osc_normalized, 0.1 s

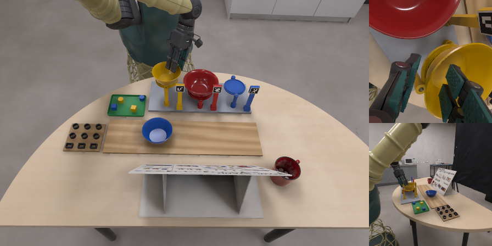R 415 -65 158, 19 -33 -93, 44 -81 38, 38. Camera 1148 -331 827, -53 24 -81, 36 93 4

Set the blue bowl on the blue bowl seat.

[0.010, -0.002, 0.087, 0.000, 0.000, 0.000, 0.33]
